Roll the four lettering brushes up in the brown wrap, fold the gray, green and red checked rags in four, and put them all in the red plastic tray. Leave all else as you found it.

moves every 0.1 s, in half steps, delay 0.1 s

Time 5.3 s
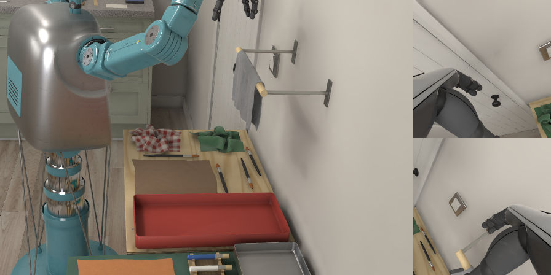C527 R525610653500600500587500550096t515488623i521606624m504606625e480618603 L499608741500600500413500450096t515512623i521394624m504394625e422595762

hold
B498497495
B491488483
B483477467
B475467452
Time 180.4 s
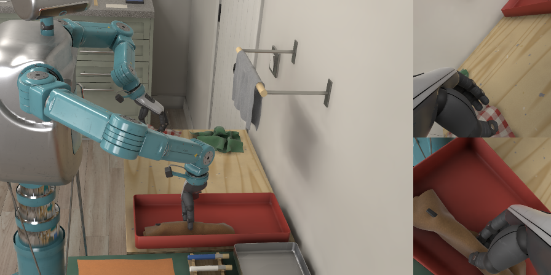C527 R505746584508581441488559580008t515534624i521555625m504558625e461659550 L468731700500600500400500503029t515475624i521431625m504431625e428672773

R501506491498500499500
R501508488
R502508489497500501500
R502508489496500499500
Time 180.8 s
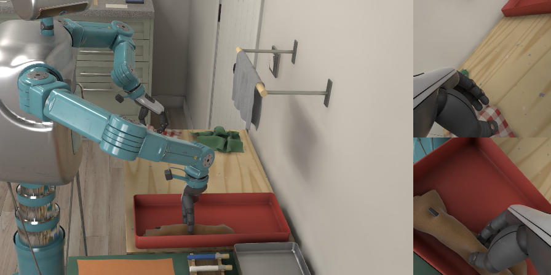C527 R505747581509580440488560579007t515534624i521555625m504557625e461660549 L468731700500600500400500503029t515475624i521431625m504431625e428672773

R502506489
R501506491
hold
hold
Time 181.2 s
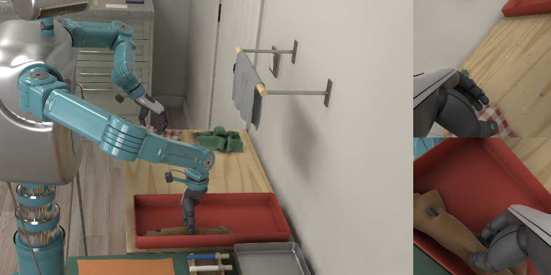C527 R505748580509579439488561578008t515533624i521555625m504558625e461660549 L468731700500600500400500503029t515475624i521431625m504431625e428672773

hold
Rt500501500i500501500m500501500
R500500500t500496500i500507500m500506500
R500498500502500501500t500492500i500513500m500511500
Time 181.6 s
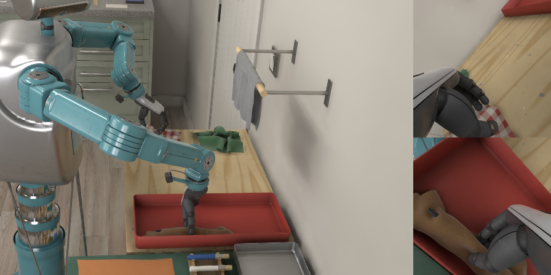C527 R505748580509579439488561578010t515533625i521556625m504559625e461660549 L468732700500600500400500503029t515475624i521431625m504431625e428672773

R499496502t500491500i500514500m500511500
R501496503504500501500m500510501
R501496503504500501500m500508501
R499496502504500501500i500503500m500506501
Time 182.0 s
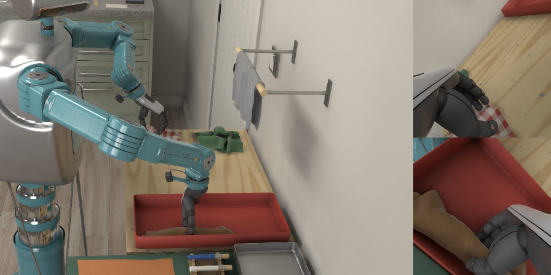C527 R505747580509581441488559580030t515524625i521569625m504569625e460660548 L468731700500600500400500503029t515475624i521431625m504431625e428672773

R498496503m500505501
R501496503504500501500
R501496503i500499500
R502496501i500499500m500499500
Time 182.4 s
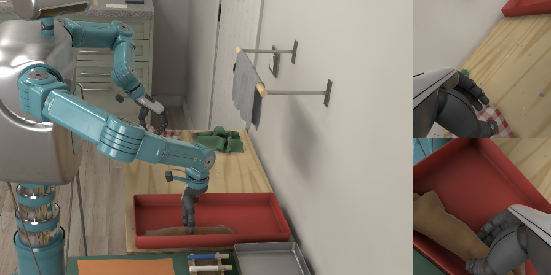C527 R505746581508582444488557581034t515524625i521571625m504574626e460660547 L468732700500600500400500503029t515475624i521431625m504431625e428672773

R502496501502500501500m500497500
hold
hold
hold
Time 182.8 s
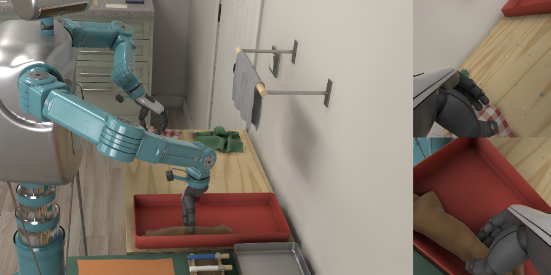C527 R505746581508583444487556582032t515523625i521570625m504571626e460660547 L468731700500600500400500503029t515475624i521431625m504431625e428672773

R499496502503500499500
R498490503504500501500
R498484506507500500500
R498480506512502501500
R499474509513502502500
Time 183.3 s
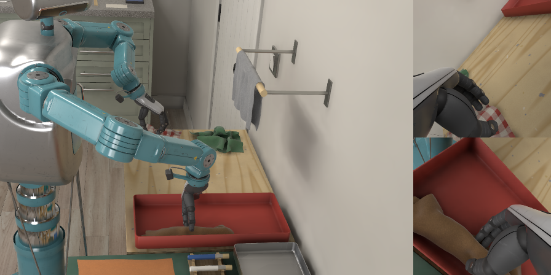C527 R505743582508585448488553584032t515523625i521570625m504571626e458659545 L468732700500600500400500503029t515475624i521431625m504431625e428672773

R498468511513502502500
R497464515515504503500
R497462515516504501500
R497460515514504500500e491484489
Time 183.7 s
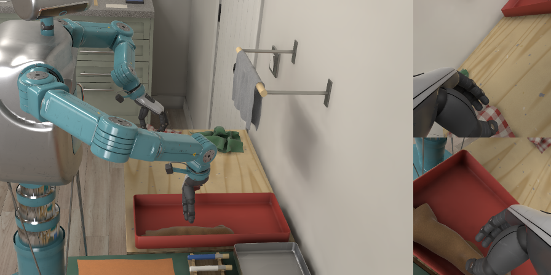C527 R504736585505590457489543590032t515523625i521570625m504571626e455657542 L468732700500600500400500503029t515475624i521431625m504431625e428672773

R499460516513504502500
R499460516513506502500
R497462515513506502500
R496466514511504502500
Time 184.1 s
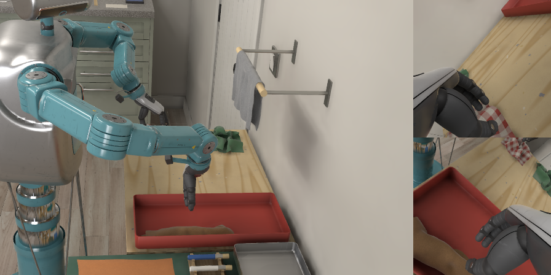C527 R504728589504594467492533594032t515523625i521570625m504571626e453655540 L468732700500600500400500503029t515475624i521431625m504431625e428672773

R498472511511504502500
R500478507509504501500
R500484507
hold
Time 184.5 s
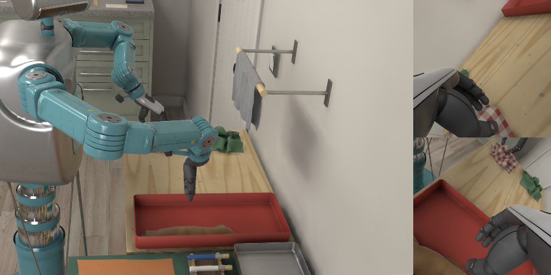C527 R503722591502596473494527596032t515523625i521570625m504571626e452654539 L468732700500600500400500503029t515475624i521431625m504431625e428672773

hold
hold
B500499500
B500491501
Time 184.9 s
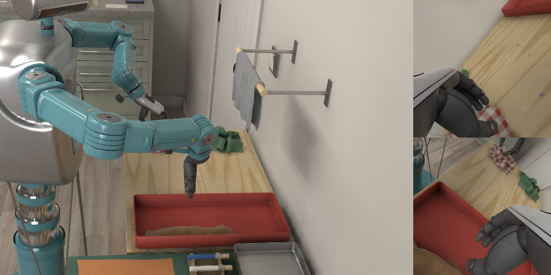C527 R503722592502596473494527596032t515523625i521570625m504571626e452654539 L468732700500600500400500503029t515475624i521431625m504431625e428672772

B500476502
B500461502
B501452502
B501451503
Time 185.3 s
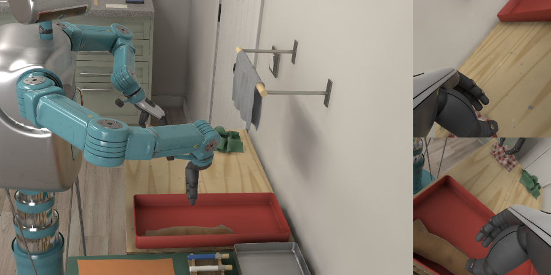C527 R505722577502596473494527596032t515523625i521570625m504571626e455654524 L470731685500600500400500503029t515475624i521431625m504431625e430672758

B501459503
B500473502
R499498504500500500500 B500489501
hold
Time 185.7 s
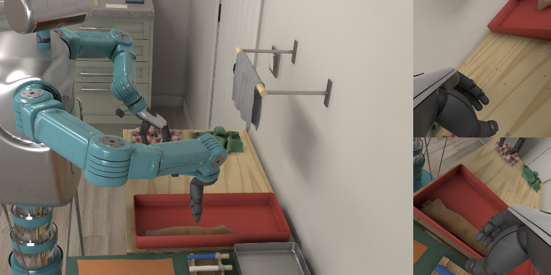C527 R508722565502597474493526596032t515523625i521570625m504571626e458654512 L472731672500600500400500502029t515475624i521431625m504431625e431672745

R499498504
hold
hold
hold
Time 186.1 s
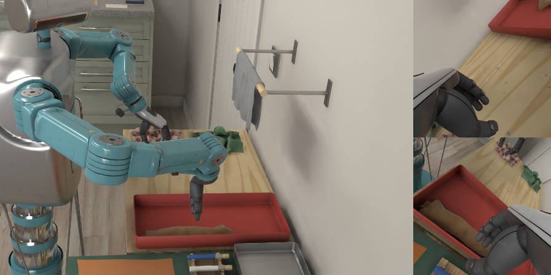C527 R508722566502596474493526596032t515523625i521570625m504571626e458654512 L472731674500600500400500502029t515475624i521431625m504431625e431672746

hold
R500498500501502498500t501498500i500502501m500502500 L503494499t500503500i500497500m500497500
R500494500503506499500 L506488494499500497500
R499490502504508501500i500502500 L509482494m500497500
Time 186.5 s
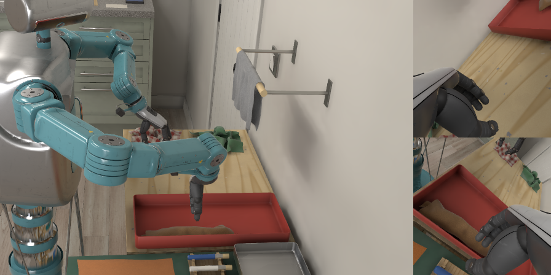C527 R508721566502597474495526597035t515522625i521572626m504572626e457654512 L472730673501600500400501502033t515477624i521429625m504429625e431671745

R499490504506510499500t500499500 L510478492499500497500t500502501
R499488504507512497500 L513474492501498496500
R501486503507514497500 L515472488501498496500
R501482503508518498500 L518466488501500496500
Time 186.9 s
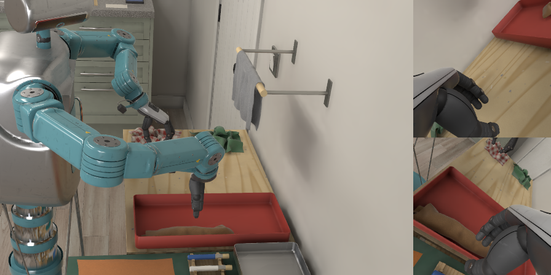C527 R508718567501598479504521598036t515522625i521572625m504572626e455653510 L475725671504600500400504501036t515479625i521428625m504428625e434669744

R499480504509520497500 L519462489500500493500
R498478506511520498500 L522458486500500493500
R499478504511522498500 L523452484500498493500e523474484
R499476504512524496500 L524448482500498493500e524470482
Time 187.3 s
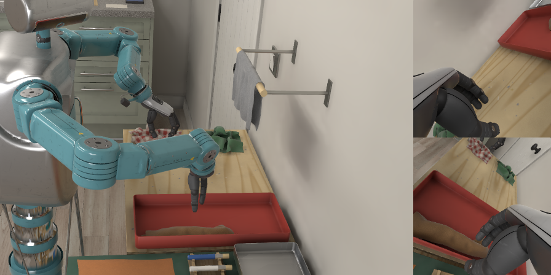C527 R508714568500599486520513597036t515522625i521572625m504572626e451653506 L480716668508600500400508501036t515479625i521428625m504428625e438665741

R498474506513526495500 L527446482501498491500e524472482
R497472508515528496500 L528442480501498488500
R497470508515530496500 L528438480501498488500
R497466508515530496500 L524436478501500488500
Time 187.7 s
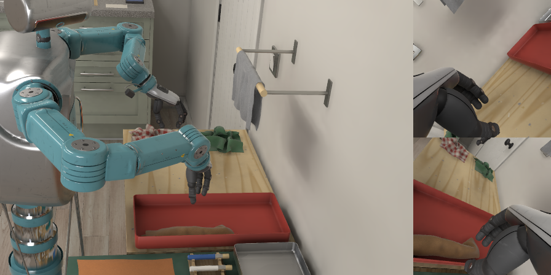C527 R507708570502600496540502591036t515522625i521572625m504572626e445652502 L486703664516599500401516499036t515479625i521428625m504428625e443659737

R500462507516530494500 L523434477500498486500
R499458509516528491500 L521434476501498484500e523466472
R499452512515526488500 L518434476501498484500e520462477
R501444513516526487500 L517434478500498483500e517466475
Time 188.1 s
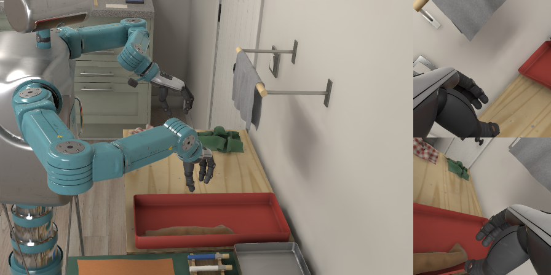C527 R507699572509599507559489580036t515522625i521572625m504573626e439652499 L491688659527596501404527498036t515479625i521428625m504428625e448652732

R501436513514526486500 L517434478501496481500e518468473
R503430514514526483500 L516434477501496481500e516464472
R503426514514526483500 L514434476502498482500e515466471
R502424516513524480500 L516432477502498482500e514470468
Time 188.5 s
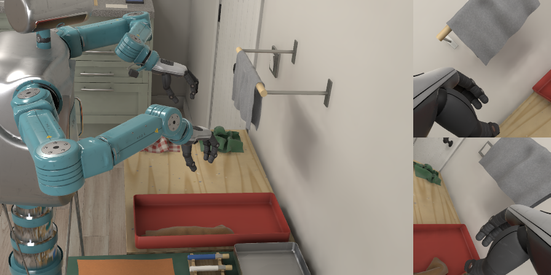C527 R509683576523596514571473565036t515522625i521572625m504573626e435651497 L495674654540592502408540496036t515479625i521428625m504428625e451645726

R503424517513524480500 L516434477501498481500e510466471
R505424518513524480500 L516434477501496481500
R505422518513524480500 L516434477501496481500
R503424517513524480500 L516436477501498481500
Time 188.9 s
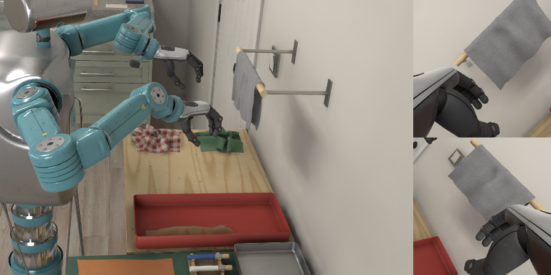C527 R510666579540590518576457549036t515522625i521572625m504573626e435648497 L499659649552585504415552494036t515479625i521428625m504428625e453638719

R505424518513524480500 L518436476501498481500
R507424519513524480500 L522436478501498481500
R509428518513524480500e528470519 L526440479502498482500e501468474
R513432516512522482500 L529448481501496484500e500470476
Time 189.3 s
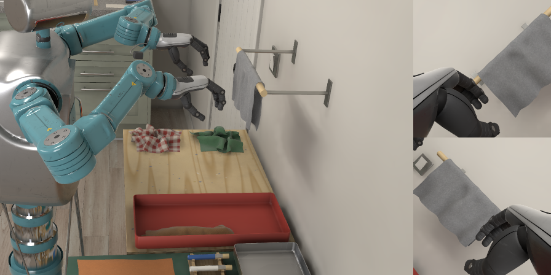C527 R512650583556581518575441530036t515522625i521572625m504573626e441643501 L504645644563578506423563494036t515479625i521428625m504428625e454631713

R519438518509518482500 L533452483500496486500
R527448518507516486500 L534458485502498487500
R530456516504512486500 L537466488501498488500
R532462514504510486500 L536472490501496488500
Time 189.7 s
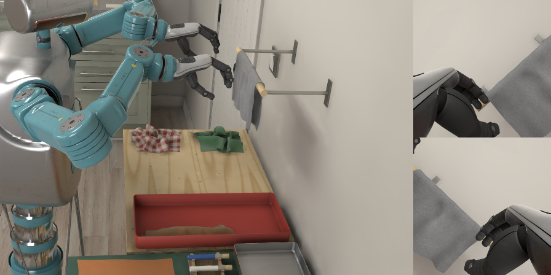C527 R518637587567573515571432517036t515522625i521572625m504573626e448638507 L512635641570571508429570492036t515479625i521428625m504428625e455628708

R533468515503508488500 L534474492499498490500
R533474512502506489500 L532478492501498491500
R531478511503506492500 L531482494500498493500
R527480511502506494500 L526484493502498494500
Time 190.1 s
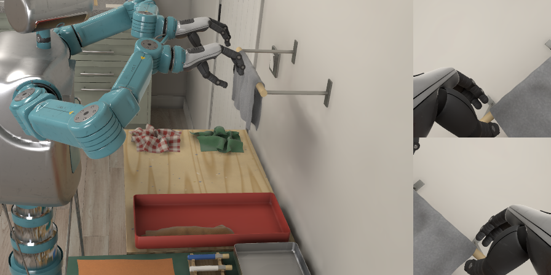C527 R525631589573567513566426512036t515522625i521572625m504573626e454635512 L519630640574567510434574491036t515479625i521428625m504428625e455627705

R523484508502504494500e512488515 L522486496502498494500
R520488506502502494500 L517488497
R514490504501502496500 L512492496499500497500e499494494
R508494503 L507496497499500497500e498492496
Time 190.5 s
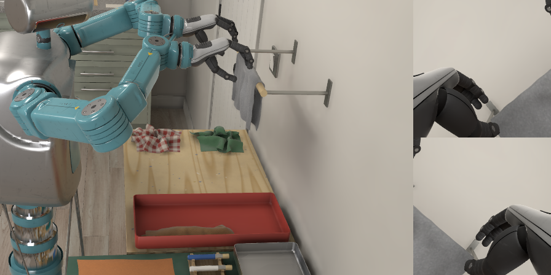C527 R529628591576565511564424509036t515522625i521572625m504573626e456634515 L523628639575565511436576491036t515479625i521428625m504428625e456626702

hold
hold
hold
R502502501 L503502502
R506504502 L506504502
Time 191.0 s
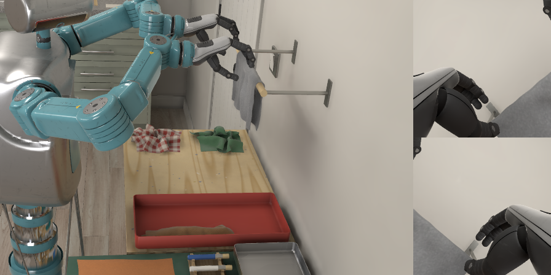C527 R530628591576564511564423509036t515522625i521572625m504573626e456633515 L523628639576564511437577491036t515479625i521428625m504428625e456626702

R508506503 L509506501
R509508501 L509506501
R509508501 L509506501
R508508503 L509508501
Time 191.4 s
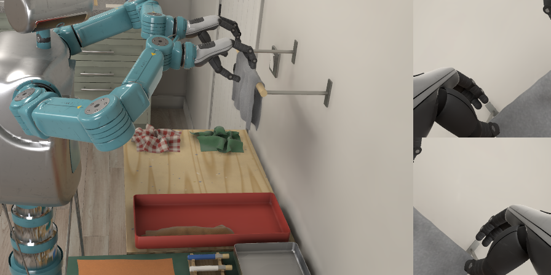C527 R531629591576564511564423509036t515522625i521572625m504573626e457634515 L525629639576564511437577490036t515479625i521428625m504428625e456627702

R508508503 L509508501
R509508501 L508508503
R509506501 L508506503
R508506503 L509506501
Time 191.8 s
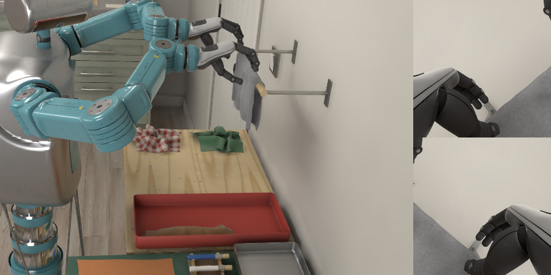C527 R533631592576564511564423509036t515522625i521572625m504573626e458635516 L527631639576564511436577491036t515479625i521428625m504428625e456628703

R508508503 L509506501
R509508501 L509508501
R509506501 L509508501
R511506502 L508506503
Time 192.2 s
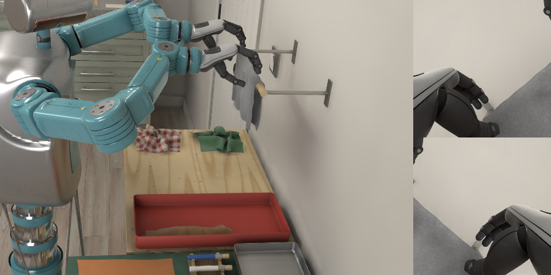C527 R535632592576564511564423509036t515522625i521572625m504573626e459636517 L529632640576564511436577491036t515479625i521428625m504428625e457629702

R511508502 L508506503
R508508503 L509506501
R508506503 L509506501
R508506503 L509508501
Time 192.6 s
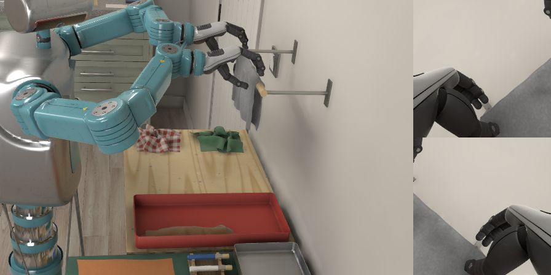C527 R537634593576564511564424509036t515522625i521572625m504573626e460636517 L531633640576564511436577491036t515479625i521428625m504428625e457630702

R508508503 L508508503
R509508501 L508506503
R509506501 L509506501
R506504502 L507506500
